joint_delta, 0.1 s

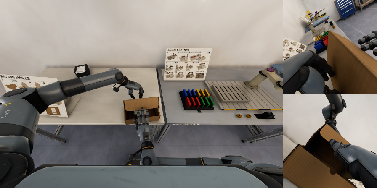R joints 10 36 -88 104 -76 -80 110, 360 0 70, 73 7 -68, 68 7 73, 28, tips 58 103 74, 33 143 97, 6 152 103, -22 144 97. L joints 57 53 -66 101 103 -48 -33, 529 32 140, -12 -11 -99, -16 98 -9, 30, tips 17 -23 124, 26 -70 125, 6 -70 124, -15 -70 121. Torso joints 723. Base. Head 0 51. Camera 126 0 672, 63 0 -78, 0 -100 0

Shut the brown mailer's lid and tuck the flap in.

R494500513517555524470498t500500500i500500500m500498501r500500500 L494507496520493506511500t500500500i500499500m500500500r500500500 B500500500 E499500
